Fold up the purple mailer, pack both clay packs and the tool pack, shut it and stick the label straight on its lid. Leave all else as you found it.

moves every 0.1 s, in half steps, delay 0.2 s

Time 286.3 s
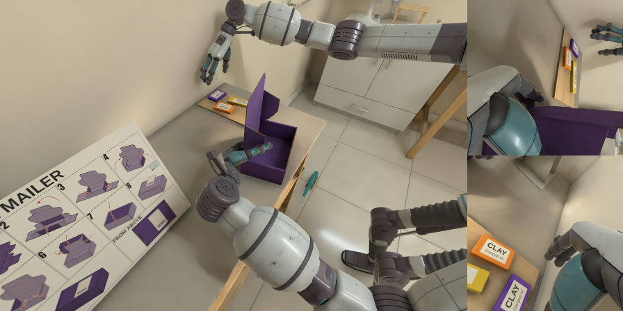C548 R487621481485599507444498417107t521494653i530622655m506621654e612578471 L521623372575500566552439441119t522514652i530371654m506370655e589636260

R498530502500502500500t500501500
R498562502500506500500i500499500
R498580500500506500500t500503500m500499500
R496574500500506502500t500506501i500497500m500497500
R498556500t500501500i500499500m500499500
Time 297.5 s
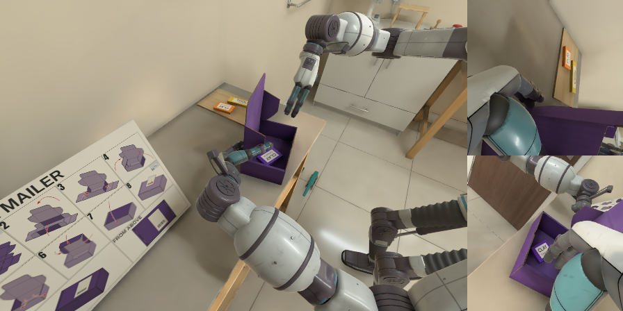C548 R564617425491600503459499409100t521498653i530618655m506618654e673590498 L522623372575500566552439441119t522514652i530371654m506370655e589636260

R409504550502494498500
R402502541502496498500
R399502537502496500500
R401504535i500501500m500501500e416494469
R421506529502510502500
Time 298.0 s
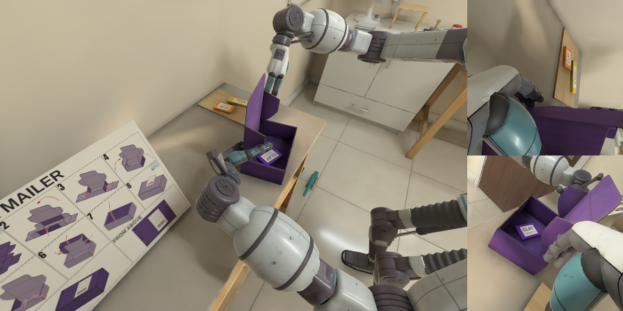C548 R542617440494600501467499405101t521497653i530619655m506619654e656592493 L521623372575500566552439441119t522514652i530371654m506370655e589636260

R442504522502524502500
R461504514502532502500
R471502511500536502500
R473506511498538502500
R473506511498538502500t501499500i500501500m500501500
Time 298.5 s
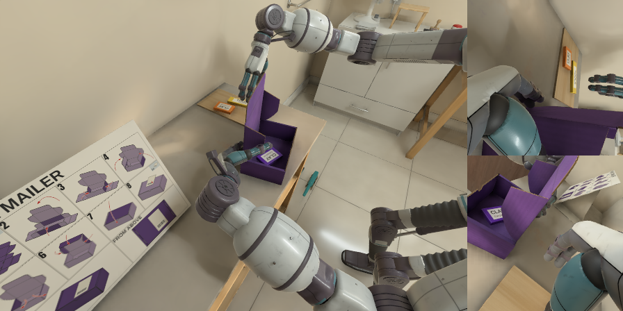C548 R525618446495600502452499412102t521497653i530620655m506620654e643591488 L521623372575500566552439441119t522514652i530371654m506370655e589636260

R473506509500538500500
R473504509500538500500
R473504509498538502500
R475504509498538502500
R475506511498538502500e502498502
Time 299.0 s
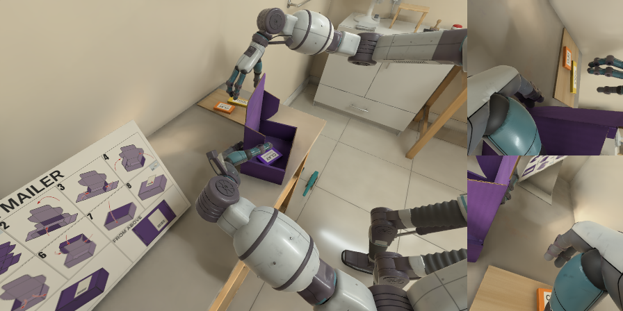C548 R518619448496600503427499432104t522496653i530621655m506620654e644592488 L521623372575500566552439441119t522514652i530371654m506370655e589636260

R473506511500540502500t500499500m500501500
R473504509500538502500
R473504507498538502500
R473504509498538502500
R475506509500538500500
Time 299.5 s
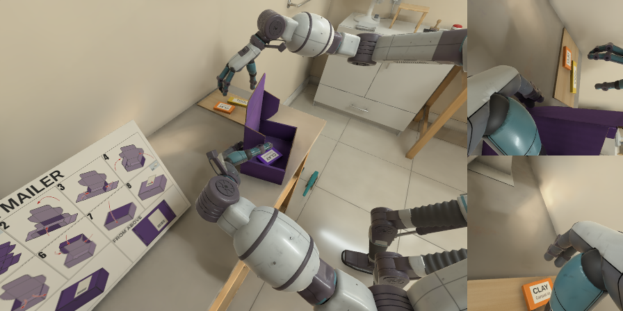C548 R511620451497600502406498465106t521495653i530621655m506621654e643592487 L521623372575500566552439441119t522514652i530371654m506370655e589636260

R475506509500538500500
R473504509500538502500t500499500i500501500m500501500
R473504509500538502500
R473504509500538500500
R473504509500538500500
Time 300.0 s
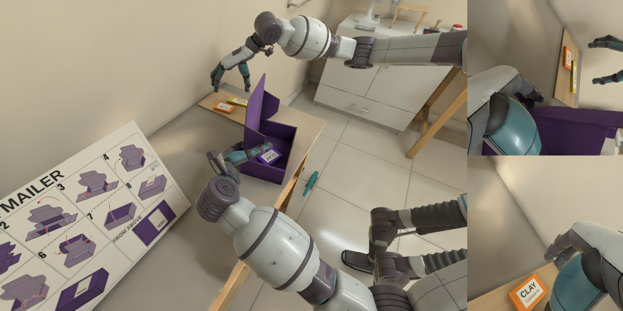C548 R504621453497600501400497500107t521494653i530621655m506621654e639594484 L521623372575500566552439441119t522514652i530371654m506370655e589636260

R473504509500538500500
R475504509500538500500
R475504507500534502500
R485504506500522502500
hold
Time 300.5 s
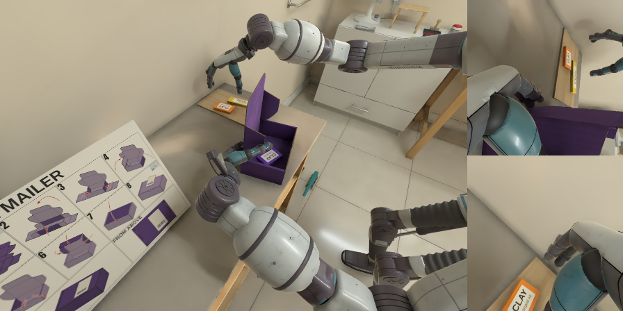C548 R497621455498600500405498531108t521494653i530622655m506622654e631596478 L521623372575500566552439441119t522514652i530371654m506370655e589636260

R500500502502502500500
hold
R500506500i499499500e500496504
R502532500t500501500m500499500e508506503
R506560499i500499500
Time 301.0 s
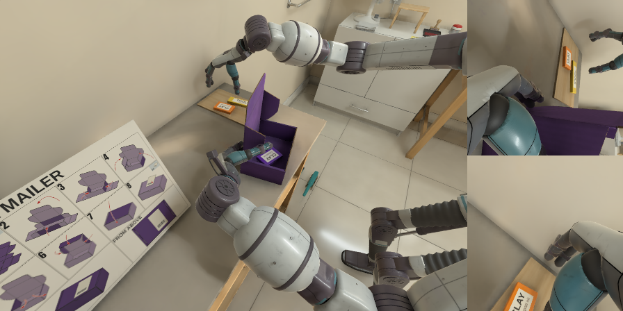C548 R495621456498600501409497540108t521494653i530622655m506622654e628596476 L521623372575500566552439441119t522514652i530371654m506370655e589636260

R508576501t500501500
R506574501t500501500i500499500m500499500
R504556500t500503500i500498500m500499500
R502538500t500501500i500499500m500499500
R500530500t500502500i500498500m500499500
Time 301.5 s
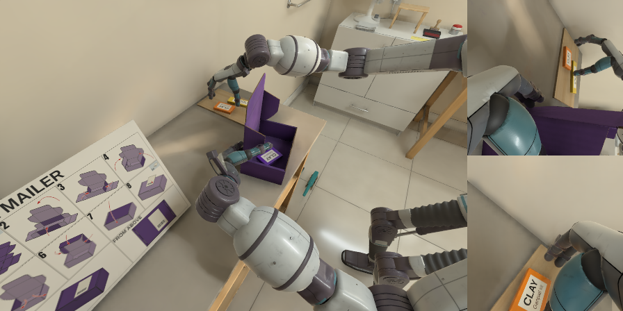C548 R497636456498600501409498540105t522495653i530620655m506621654e632602475 L521623372575500566552439441119t522514652i530371654m506370655e589636260

R500528500t499500500i500501500
R500516500i500501500
R500506500t500499500i500501500
hold
Rt500501500i500498500m500498500
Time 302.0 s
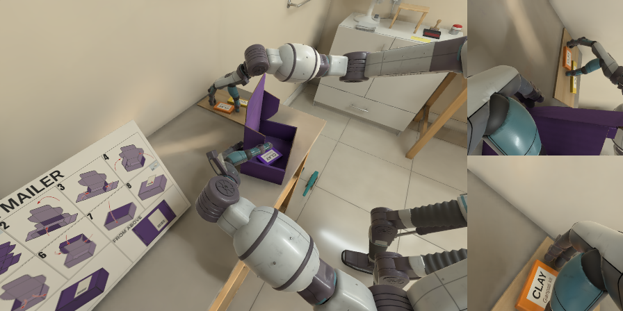C548 R497644456498600501409497540102t521497653i530620655m506620654e633605474 L521623372575500566552439441119t522514652i530371654m506370655e589636260

Rt500505500i500495500m500495500
Rt500508500i500492500m500492500
Rt500510500i500490500m500490500
Rt500511500i500489500m500489500
Rt500503500i500498500m500499500
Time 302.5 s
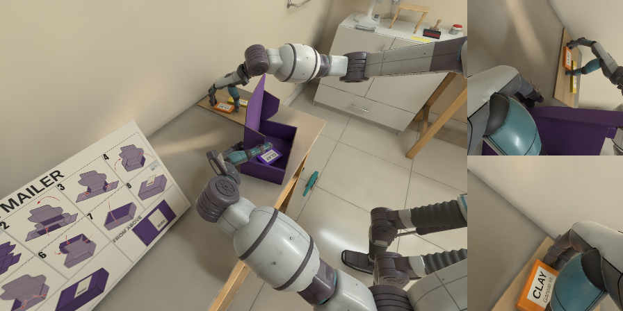C548 R497644456498600501409497540094t521501653i530614655m506615654e633605474 L521623372575500566552439441119t522514652i530371654m506370655e589636260

Rt500508500i500496500m500499500
Rt501515500i500492500m500497499
Rt501518500i500489500m500495499
Rt501519500i500487500m500493500
Rm500493500
hold
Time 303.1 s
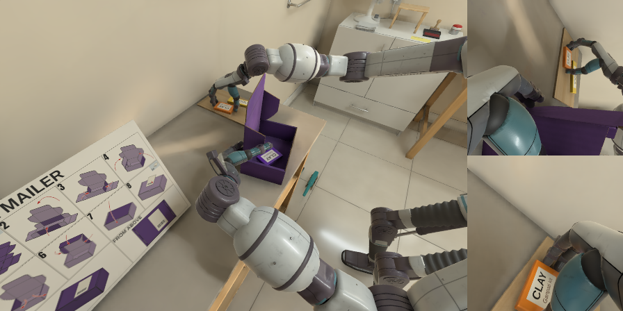C548 R497644456498600501409498540080t521507653i530608655m506608654e633605474 L521623372575500566552439441119t522514652i530371654m506370655e589636260

Rt501519499
R500494500
R500460500e495480511
R500420500e490464515
R500398500500498500500
R504404498500496500500
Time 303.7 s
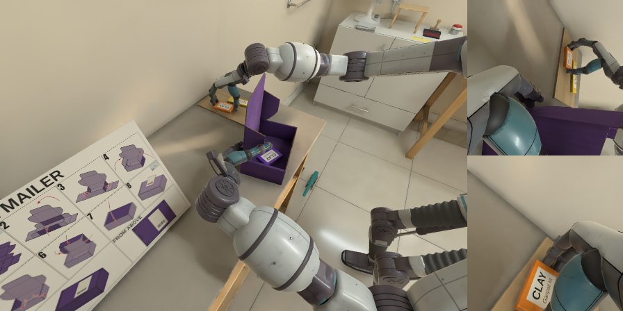C548 R497641456498600501409498540080t521507653i530607655m506608655e633604475 L521623372575500566552439441119t522514652i530371654m506370655e589637260

R512440495500482500500
R519478492502468498500
R523498491502464498500
R525496491500462500500
R525496489500462500500
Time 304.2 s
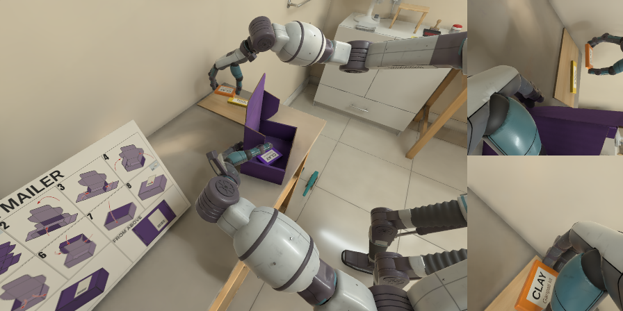C548 R499622455498600502404497528080t522507653i530607655m506608655e633596479 L521623372575500566552439441119t522514652i530371654m506370655e589636260

R525496491502462500500e527488523
R523496489500462500500
R523496491500462500500
R525496491500462500500
R525498491500462500500
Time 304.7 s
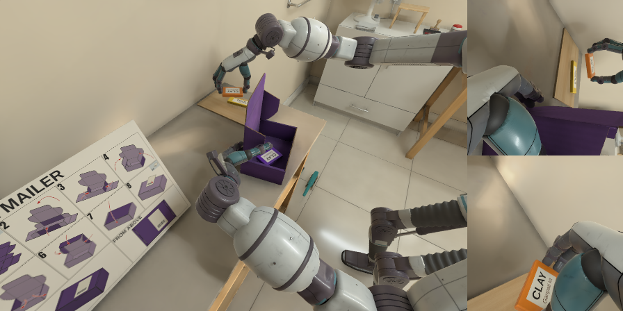C548 R505622452497600503400497497080t522507653i530607655m506608655e640594485 L521623372575500566552439441119t522514652i530371654m506370655e589637260

R525496491500462498500
R523498489500462498500
R523498491500462500500
R525498491502462500500
R525496491502462498500
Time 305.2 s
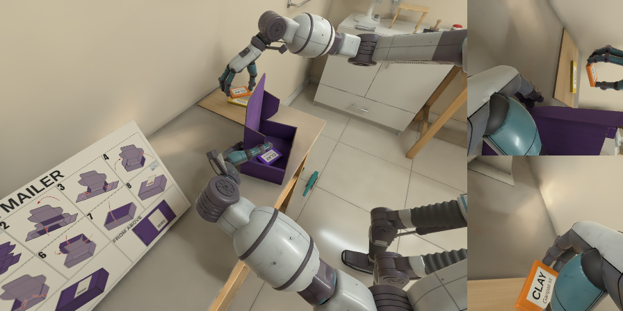C548 R512620449495600503409497458080t522507653i530607655m506608655e644593488 L521623372575500566552439441119t522514652i530371654m506370655e589637260

R525496491500462498500
R523498491500462498500
R523498489502462498500
R523496489502462498500e492490499
R525496491502462498500e492488501
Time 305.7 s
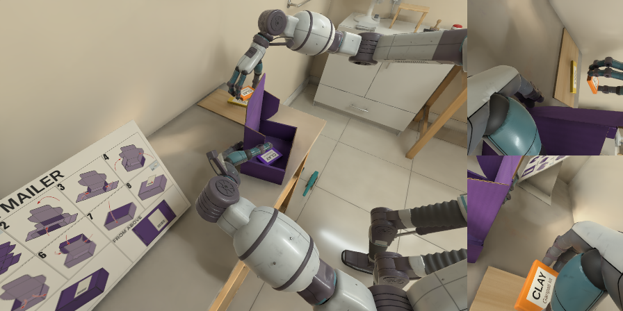C548 R519619447494600503429498429080t522507653i530607655m506608655e645592488 L521623372575500566552439441119t522514652i530371654m506370655e589637260

R525496491502462500500
R527498489502464498500
R539498486502470498500
R554498480500478498500
R575498472
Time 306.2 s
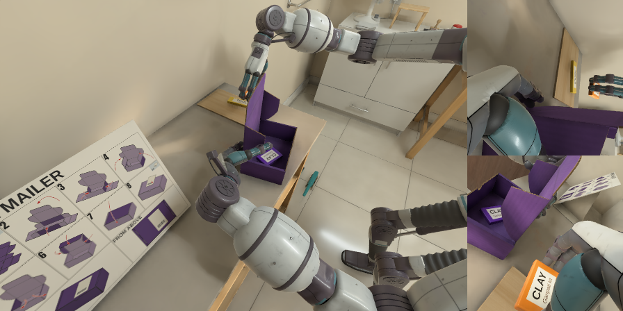C548 R526618444493600503458500409080t522507653i530607655m506608655e643590488 L521623372575500566552439441119t522514652i530371654m506370655e589637260

R593496466500502498500
R603498465500506498500e588494535
R600498461498508500500e588488533
R589500450498514500500e581488527
R576502438498520502500
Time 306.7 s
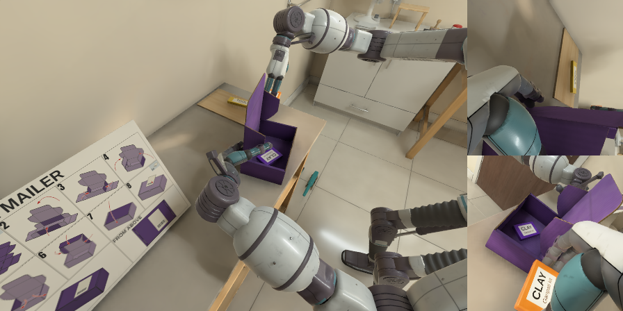C548 R547617437493600503465501406080t522507653i530607655m506608655e658590494 L521623372575500566552439441119t522514652i530371654m506370655e589636260

R554500422496524504500
R529502410496528504500
R495506402496524502500
R467508401496518500500
R455508400498516500500
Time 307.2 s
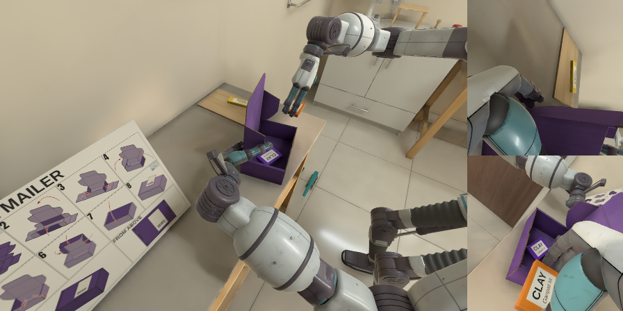C548 R564617418490599504448498415080t522507653i530607655m506608655e672590498 L522623372575500566552439441119t522514652i530371654m506370655e589636260

R454508404498518502500
R451510415498520502500
R446514429498524502500
R436520449496530502500
R434522465496532504500
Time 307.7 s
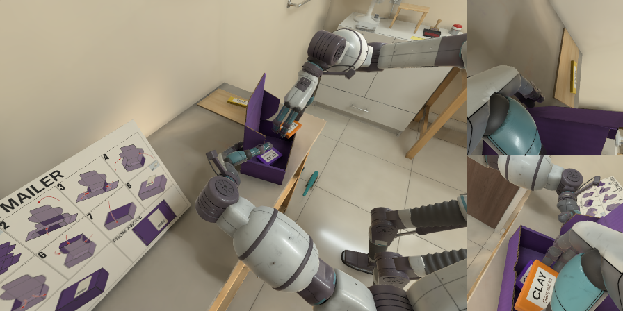C548 R553620393491600504433497425080t522507653i530607655m506608655e651601486 L521623372575500566552439441119t522514652i530371654m506370655e589636260

R458514482498522504500
hold
hold
hold
hold
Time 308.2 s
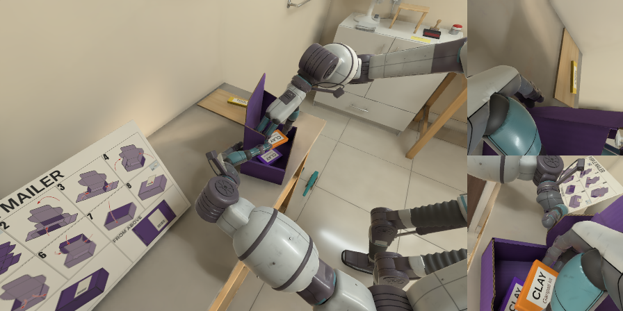C548 R541623384490599504419494441080t522507653i530607655m506608655e641608476 L521623372575499566552439441119t522514652i530371654m506370655e589636260

R498502500
R498502500
R498502500
hold
hold
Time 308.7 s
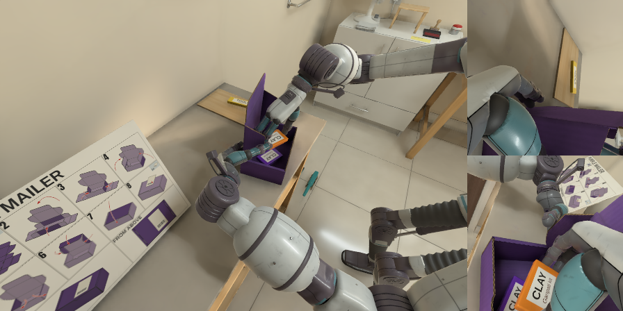C548 R541624384490599504420494441080t522507653i530607655m506608655e641608477 L521623372575500566552439441119t522514652i530371654m506370655e589636260

hold
R496524502497500494500e500502500
R492550503495500488500e502508496
R490560505495500487500
R490554503497500488500
R494542503497500492500
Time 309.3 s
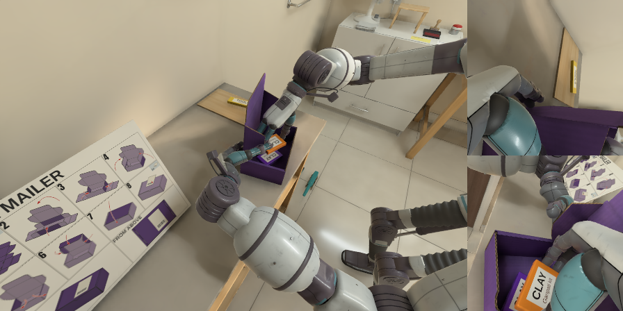C548 R540631385495600501419497441080t522507653i530607655m506608655e641609476 L521623372575500566552439441119t522514652i530371654m506370655e589637260

R500528500
R502524500
R502522500t500514500i499490500m501495500
R500514500t500505500i500497500m500498500
Rt500499500i500501500m500501500
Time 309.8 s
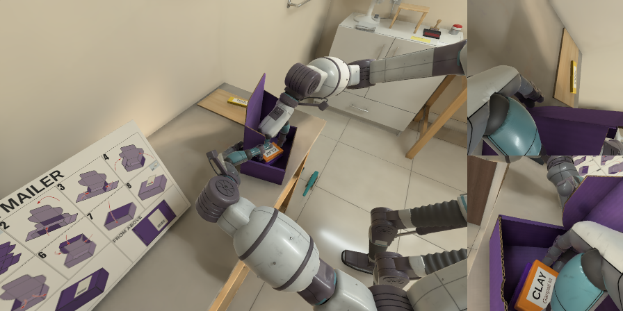C548 R540641385500600500419500441080t522507653i530607655m506608655e642613474 L521623372575500566552439441119t522514652i530371654m506370655e589636260

hold
Ri500501500m500501500
Rt500499500i500501500m500501500
Rt500498500i500503500m500503500
Rt500494500i500507500m500507500
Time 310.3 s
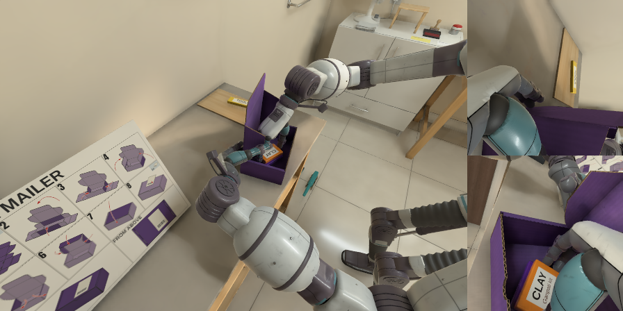C548 R539642385500600500419500441083t521505653i530609655m506609655e643613474 L521623372575500566552439441119t522514652i530371654m506370655e589637260

Rt500494500i500507500m500507500
Rt500496500
Rt500499500
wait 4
R500496500
hold
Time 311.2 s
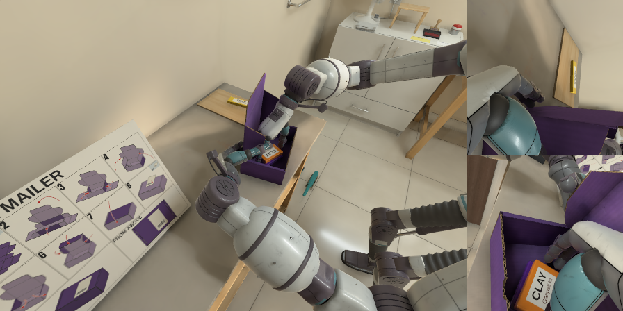C548 R539642385500600500419500441097t521499653i530617655m506617655e643613474 L521623372575500566552439441119t522514652i530371654m506370655e589637260

hold
hold
R502460500
R504420500500498502500t500502500i500499500m500499500
R523412506502486504500t500503500i500498500
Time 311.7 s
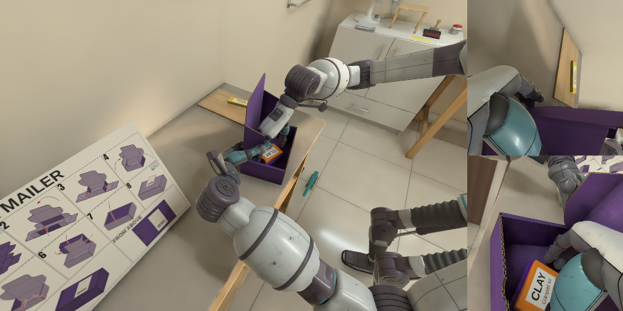C548 R540641385500600500419500441097t521499653i530617655m506617655e643613474 L521623372575500566552439441119t522514652i530371654m506370655e589637260

R545430511505474506500t500501500i500499500
R560446518505470510500t500502500i500499500m500499500
R565460527505468513500t500507501i500496501m500497500
R558476556505472508500t500502500i500497500
R549488581504476500500t500503500m500499500
